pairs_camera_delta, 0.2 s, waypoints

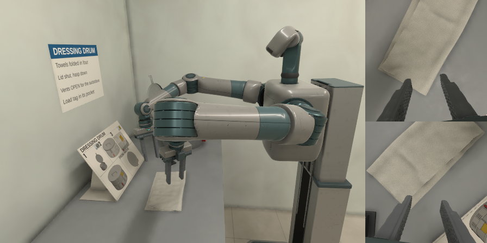R -163 188 1194, 15 97 17, -84 22 -49, 54. L -34 249 991, -4 90 44, 85 -20 49, 54. Base. Camera 667, -4 -95 -31

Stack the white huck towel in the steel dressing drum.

R: position x=-7 y=+9 z=-31 rotation rx=-3.0 ry=-14.3 rz=-5.7 | L: position x=+20 y=-12 z=+28 rotation rx=+1.2 ry=-16.0 rz=-2.6 | base forward=+0 left=+0 turn_left=+0.0
